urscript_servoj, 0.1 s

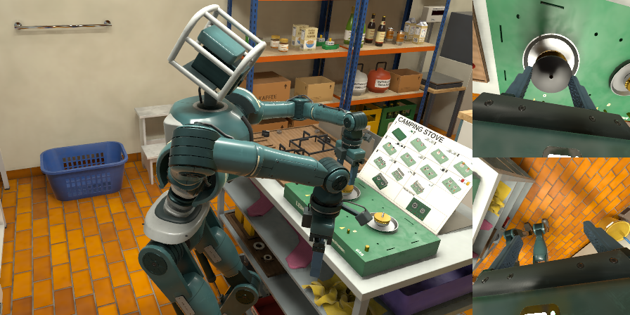R joints -23 130 23 115 -58 71 -144, 389 -304 1036, 0 0 -100, 0 -100 0, 110. L joints 75 54 -68 106 84 -101 85, 448 258 951, 0 0 -100, 59 -81 0, 66. Torso joints 374. Base. Camera 375 -1093 1662, -21 87 -45, 97 25 4
servoj([-0.3996, 2.2751, 0.4085, 2.0141, -1.0068, 1.2382, -2.5085]) # right
rq_move(0) # right
servoj([1.3010, 0.9460, -1.1910, 1.8471, 1.4653, -1.7651, 1.4894]) # left
rq_move(103) # left
set_torso([0.374])
set_base([0.000, 0.000, 0.0000])

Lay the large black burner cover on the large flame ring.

servoj([1.2910, 0.9488, -1.1946, 1.8472, 1.4532, -1.7520, 1.4850]) # left
rq_move(125) # left
set_base([0.000, 0.000, -0.0001])
